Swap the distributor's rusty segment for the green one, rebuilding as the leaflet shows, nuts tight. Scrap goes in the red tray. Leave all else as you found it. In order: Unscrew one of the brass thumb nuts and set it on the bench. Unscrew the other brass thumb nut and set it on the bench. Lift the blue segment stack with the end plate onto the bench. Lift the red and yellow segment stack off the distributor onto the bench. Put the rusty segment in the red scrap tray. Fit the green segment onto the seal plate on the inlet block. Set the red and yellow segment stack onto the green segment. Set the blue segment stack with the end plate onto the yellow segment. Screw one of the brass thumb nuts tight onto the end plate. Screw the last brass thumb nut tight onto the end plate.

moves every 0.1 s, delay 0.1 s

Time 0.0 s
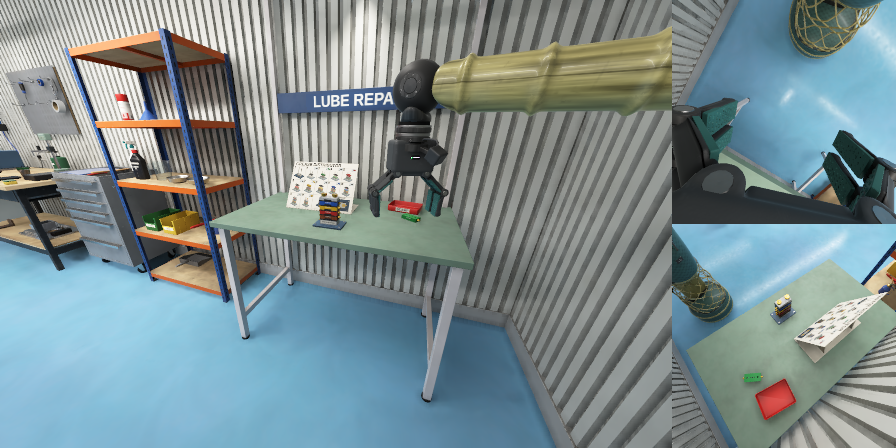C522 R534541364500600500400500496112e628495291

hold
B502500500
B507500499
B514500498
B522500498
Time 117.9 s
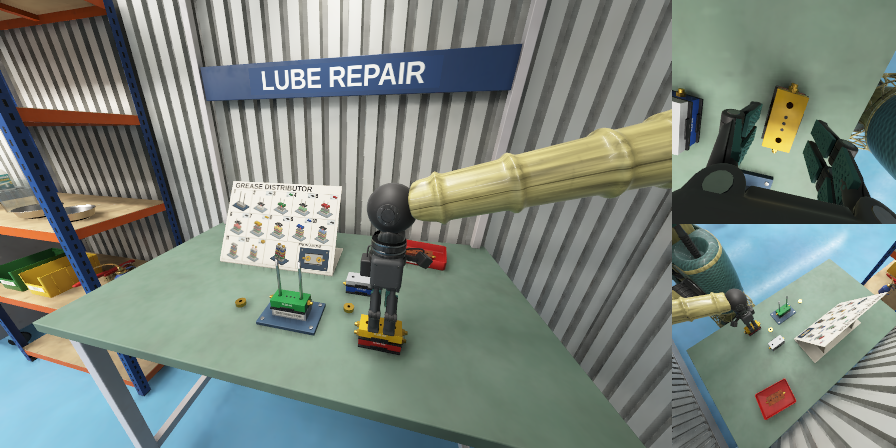C522 R522591342500600500479500402066e627498297

R500532500e498508514
R500527500e497506511
R500518500e497503507
R500508499501501500500e499501503
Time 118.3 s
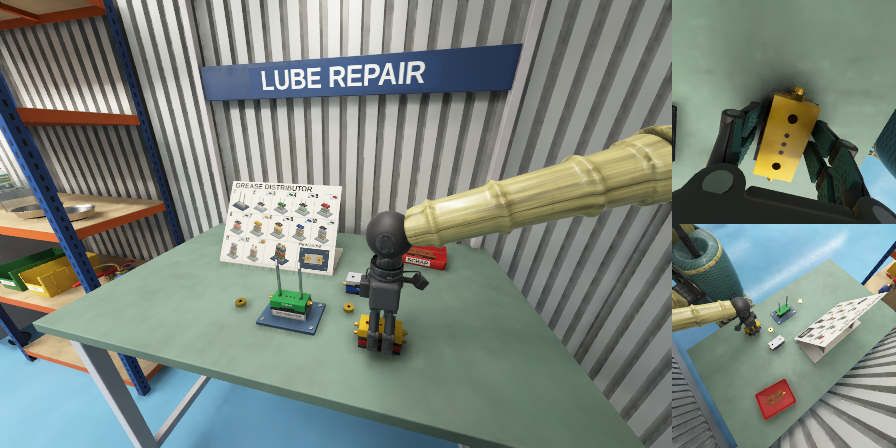C522 R523604342500600499479499402066e625501302

hold
R499500500
R499500500500500500476
hold
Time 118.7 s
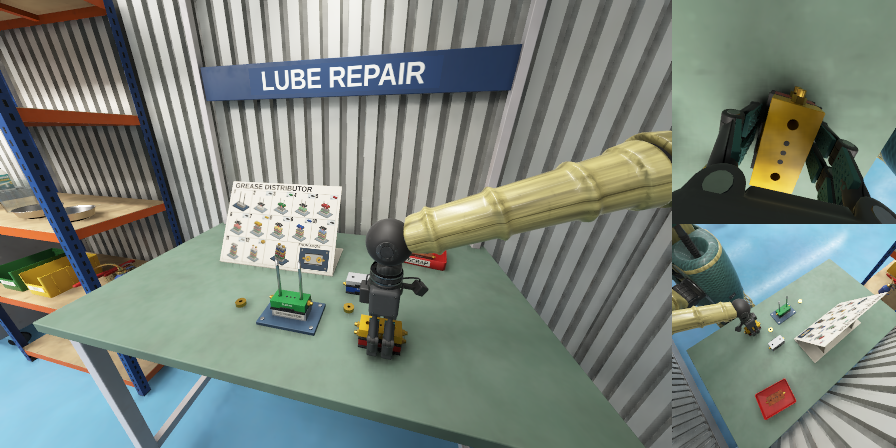C522 R523605342500600500478500403066e625501303

hold
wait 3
R500498500
R500494500
R500483500
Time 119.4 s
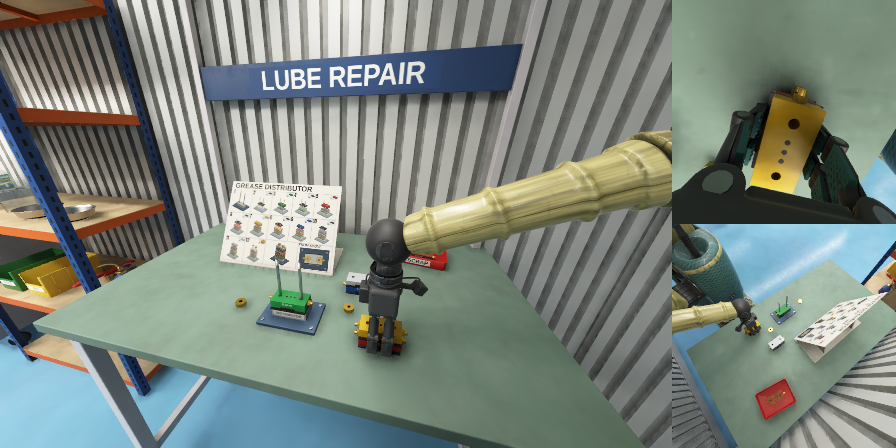C523 R523605342500600500478500403052e625501302

R498469500
R495455501e503491485
R491442503e499489485
R485437506
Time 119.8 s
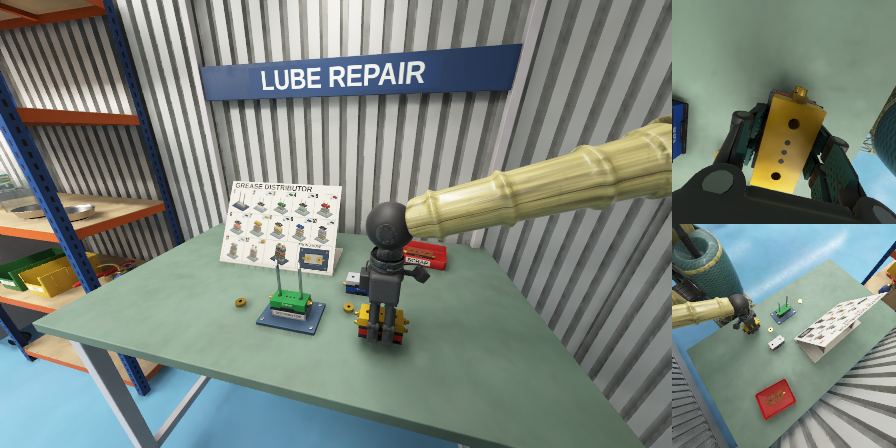C522 R522592342500600500478500403052e626497297

R477438508
R467446512500499500500e471481503
R458453516e462482511
R451465519e454483517
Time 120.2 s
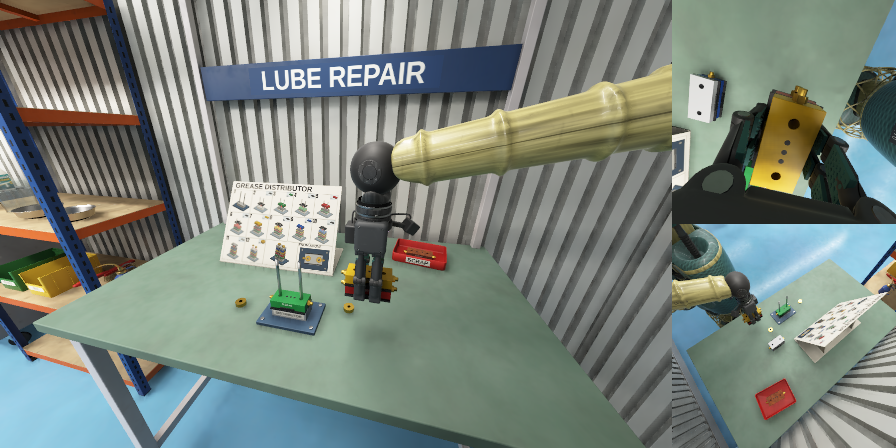C522 R510568347500600500478500402052e614489297

R445474519e449485520
R443482520e446489522
R444488520e447493522
R450493518
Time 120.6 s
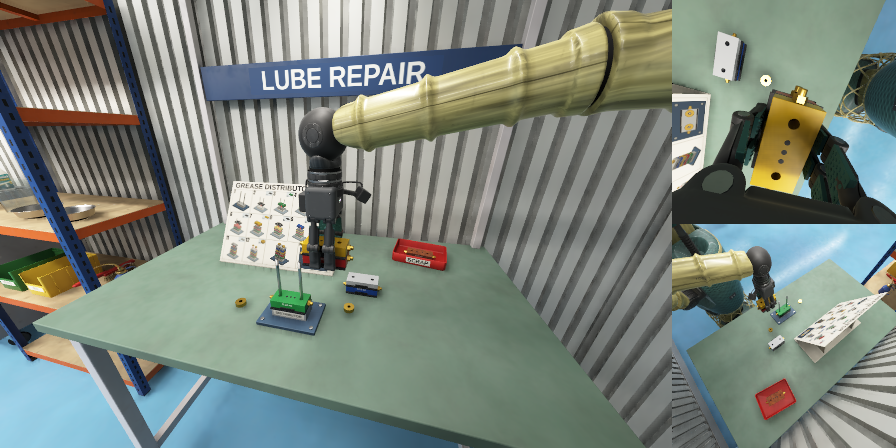C523 R487559355501600499478500402052e591484306

R459498515
R472502510
R484505505
R494504502
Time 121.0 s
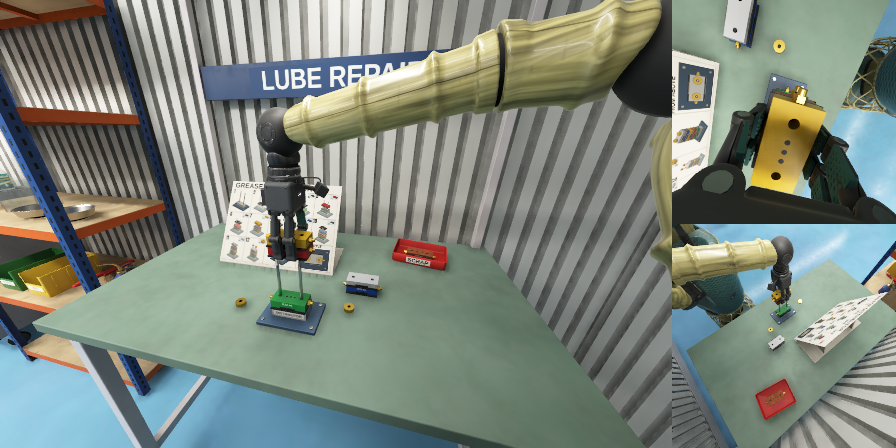C523 R471560361501600500479500402052e578484311

R499500500
hold
R500496499
hold
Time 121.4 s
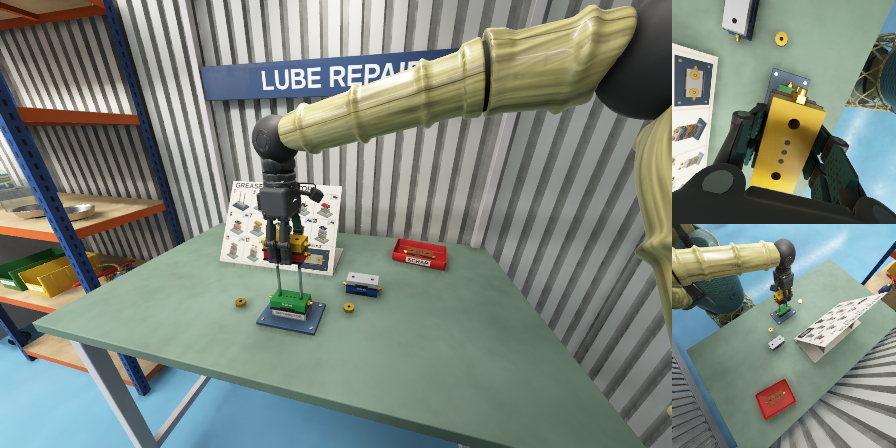C523 R470562361500600500478500402052e577484312

hold
R501500499
R501503499e502504504
R500504499e502504505
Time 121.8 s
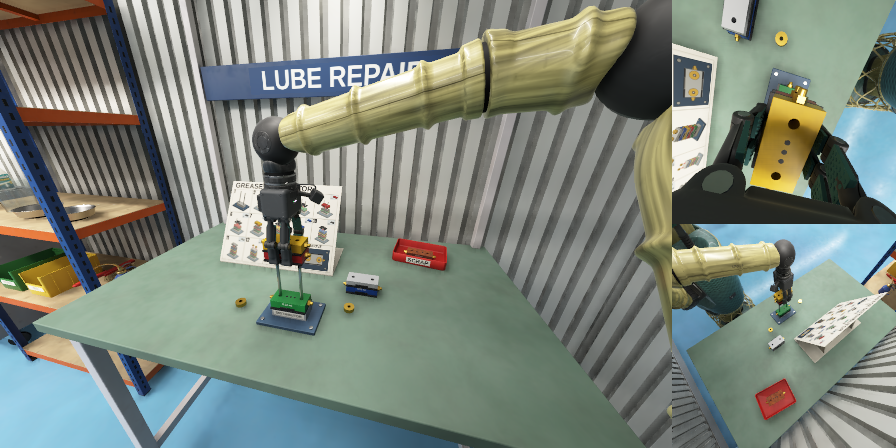C523 R470564361500600500478500402052e578485313

R500503500e500502503
R500500499e500500501
Re500500499
hold
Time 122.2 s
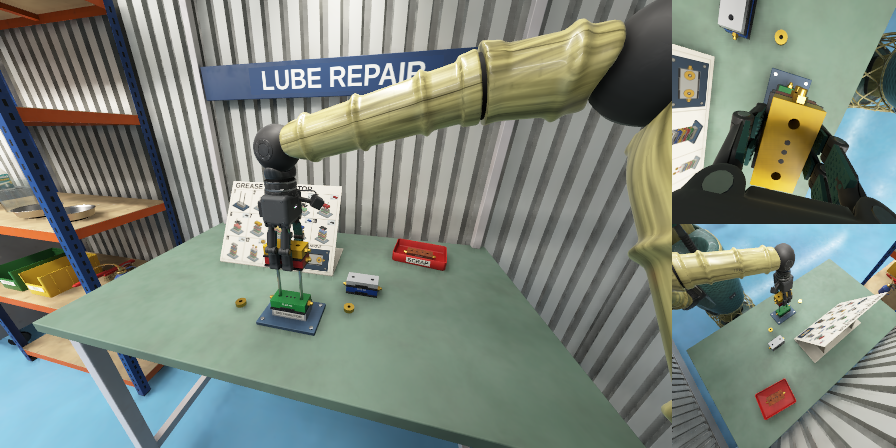C523 R470566361500600500478500402052e578485313

hold
R499503500
R500510499
R500514499
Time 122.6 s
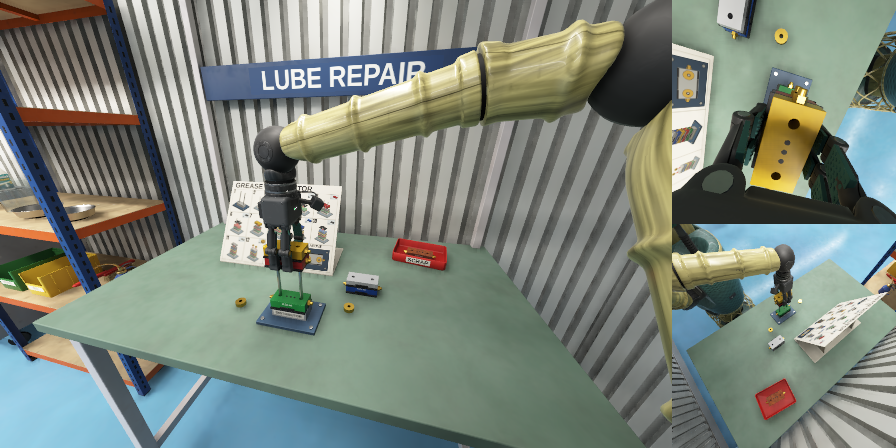C523 R470570361500600500478500402052e578486314

R500514499
R500514499
R500516499
R500521499
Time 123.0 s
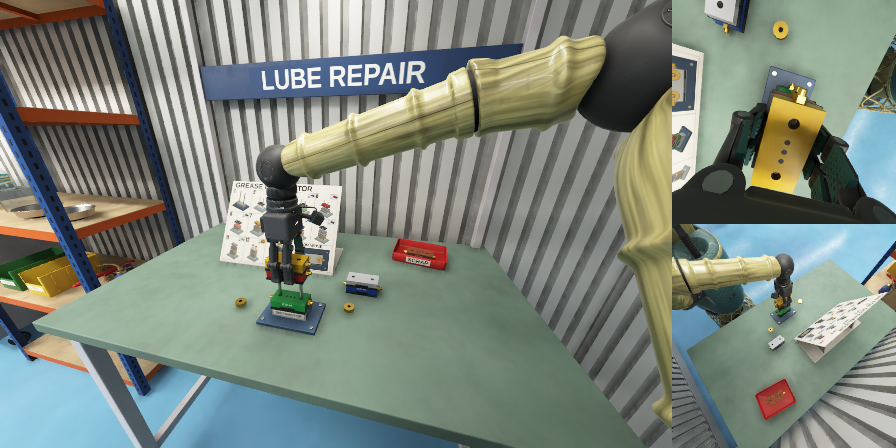C523 R470577361500600500478500402052e576487316

R500525499e498508511
R500522499e498508510
R500516499
R500509499
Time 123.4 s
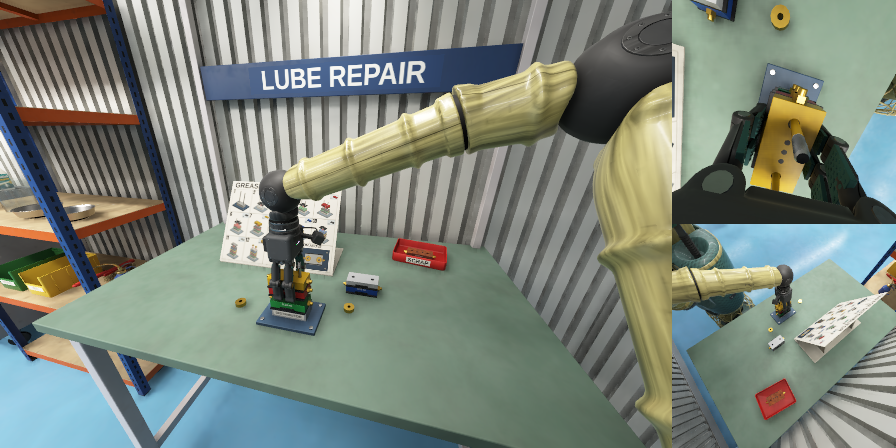C523 R470588361500600500478500402052e575490320

R500505499
hold
hold
hold
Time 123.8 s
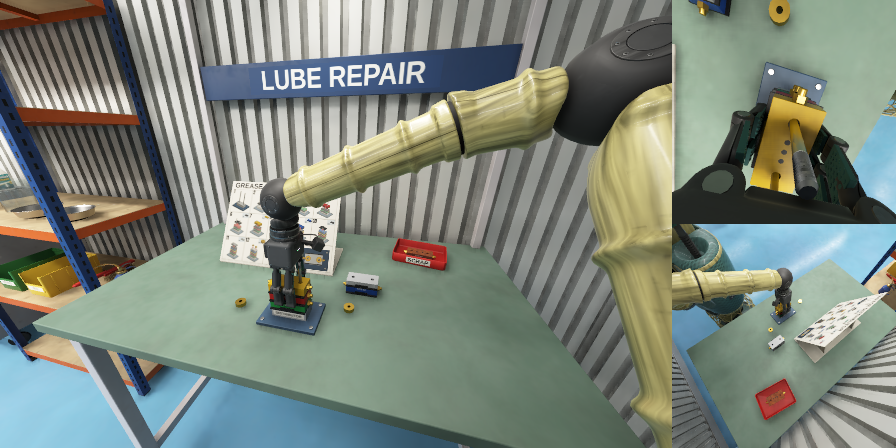C523 R470590361500600500478500402052e575490320

R500501499500500500514
hold
hold
hold
hold
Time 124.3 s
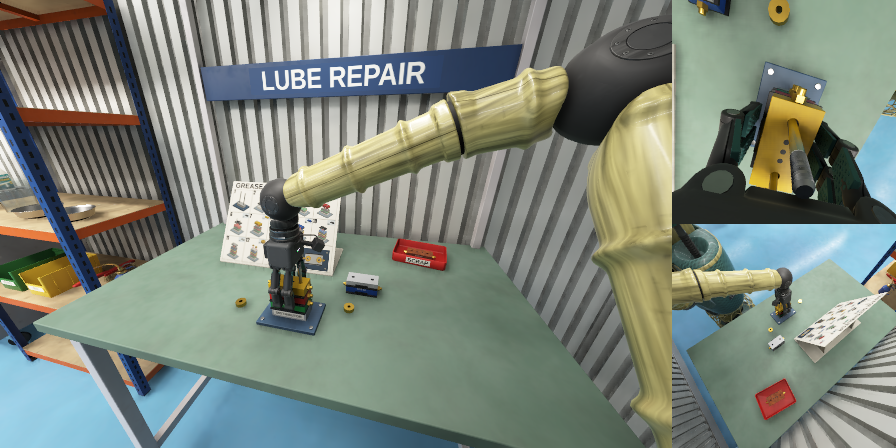C522 R470591361500600500478500402066e575491321

R500500500
hold
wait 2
R500490500
R500479500
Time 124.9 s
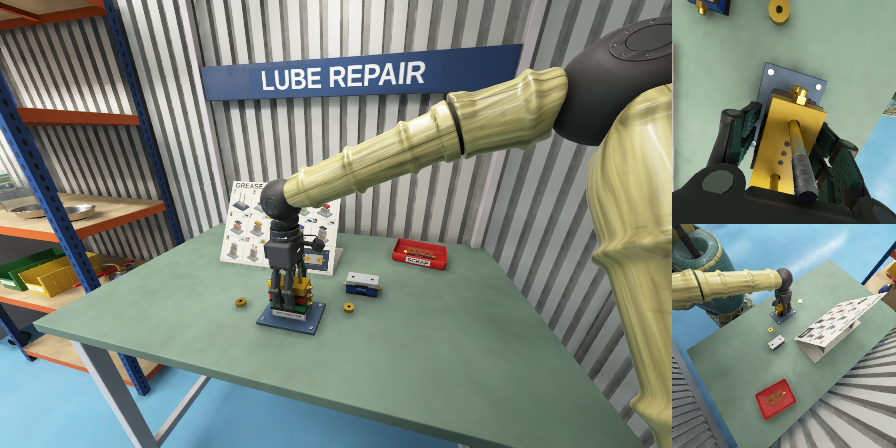C522 R470591361500600500478500402066e575490320

R499466500
R499456500e507492489
R500452500
R502453500
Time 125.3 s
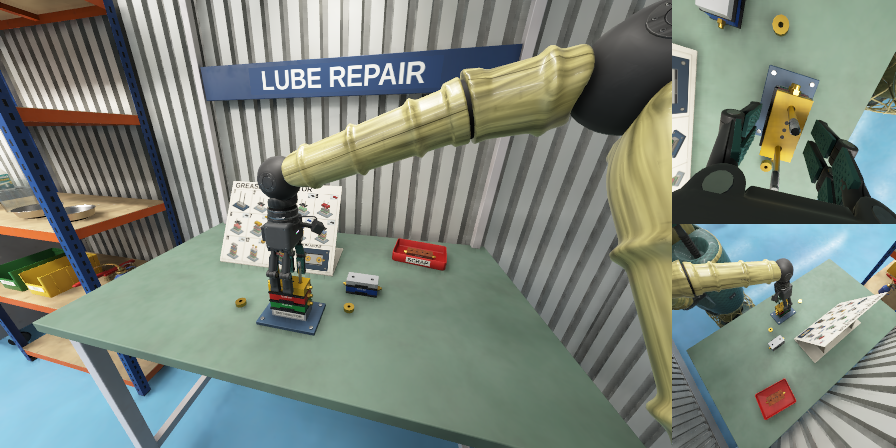C522 R470575361500600500478501402066e577486315

R506461503
R514471508
R529484517e523505499
R542495523e533511501
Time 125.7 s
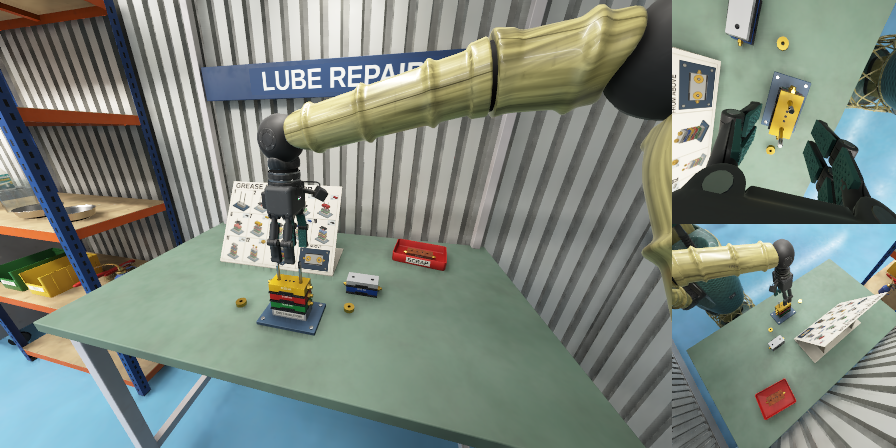C522 R477559365500600500478500402066e583485312

R550504527e536514501
R552511527e536515501
R551517527e535516502
R549523526e532517503
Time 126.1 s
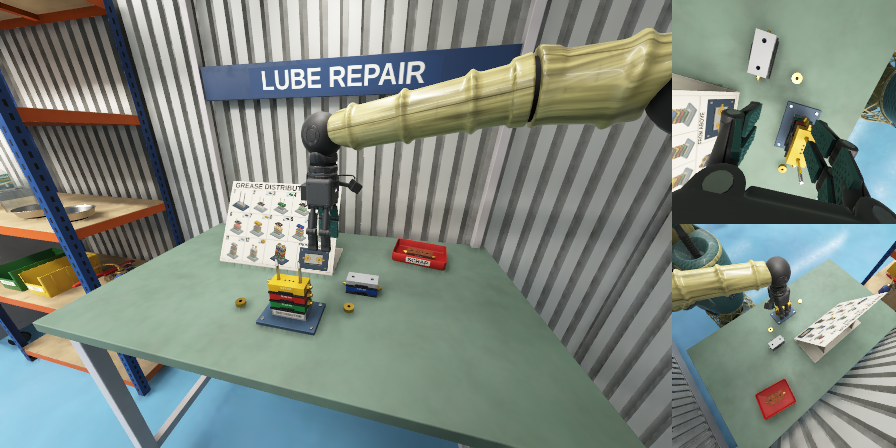C522 R499563377500600500478500402066e599492312

R544532523e528519505
R537540519e523520507
R526543514
R515540508
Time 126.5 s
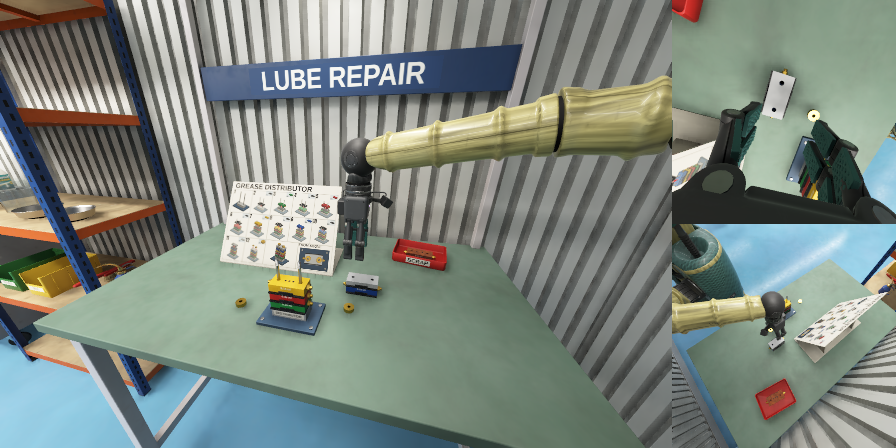C523 R515579386500600500479500402066e609500315

R506531503
R502520501
R500511500
R499505500
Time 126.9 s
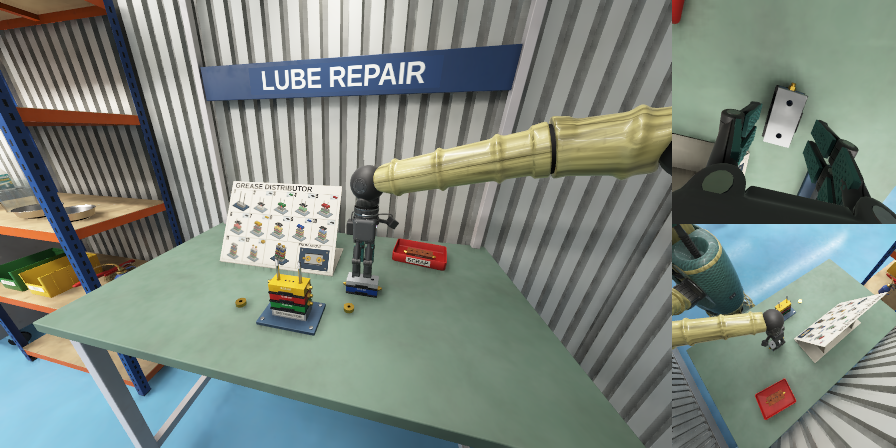C522 R517589387500600500479500402066e610503317

Re502504502
hold
R500500500
hold
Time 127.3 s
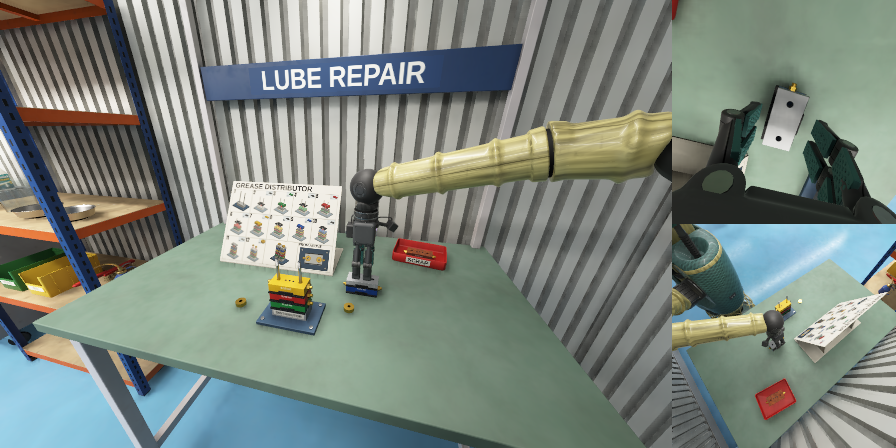C523 R517589387500600500479500402066e611504318

R500501499
R500509500
R500519500500501500500
R500527500
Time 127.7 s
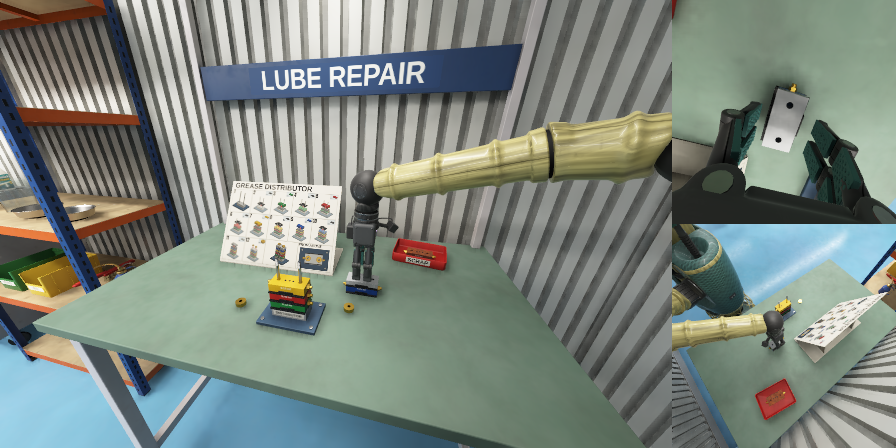C522 R517594387500600500478500402066e610504319

R500529500
R500524499
R499516499e501507506
R500507500
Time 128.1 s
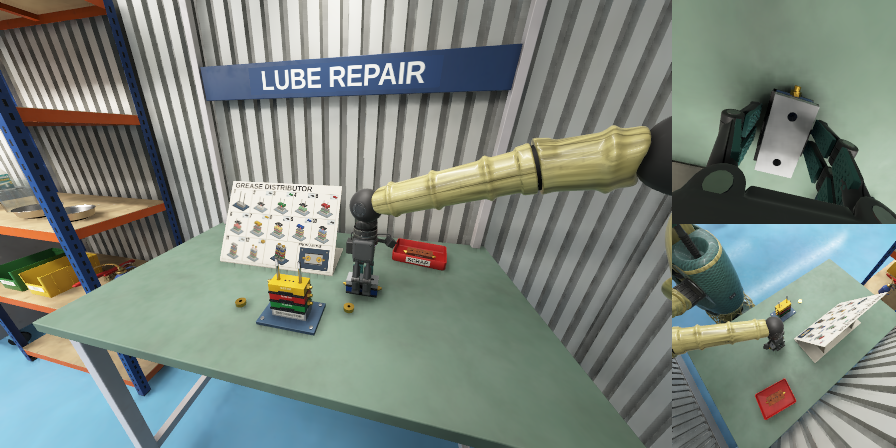C523 R517603387500600500478500402066e610507322

hold
hold
R499500499500500500476
hold
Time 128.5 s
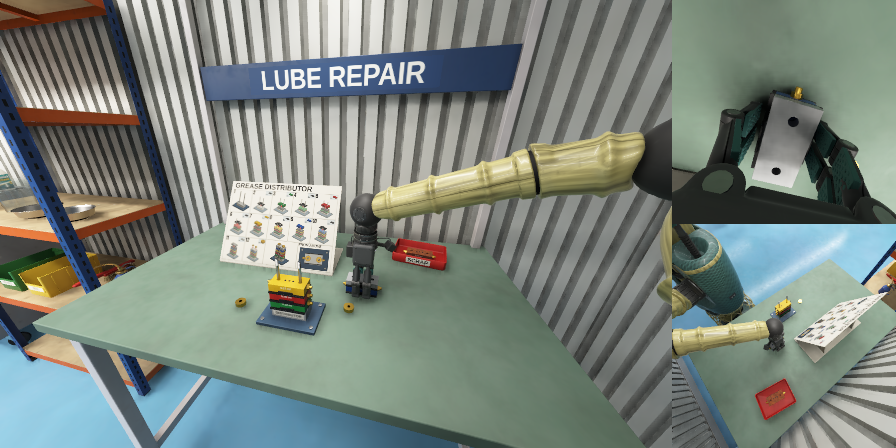C522 R517605387500600500478500403062e610508322

hold
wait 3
R500498500
R500494500
R499483500
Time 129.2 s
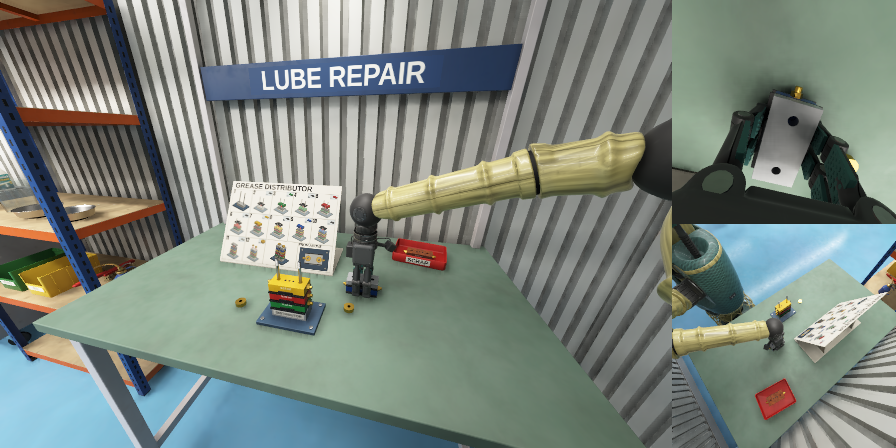C523 R517604387500600500478500403052e610508322

R498470500
R496456498e500488489
R493446496e499485487
R487441493e493482486
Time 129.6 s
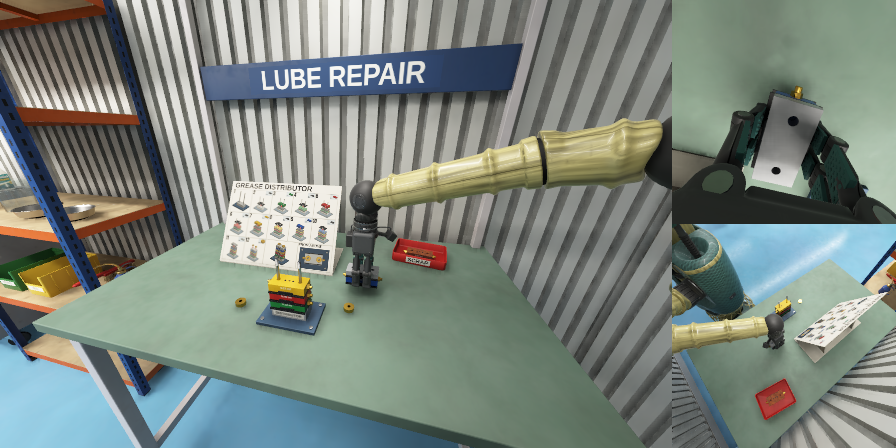C523 R516591386500600500478500403052e610503317

R480441490
R470446485
R463454480500499500500
R455465476e472482496
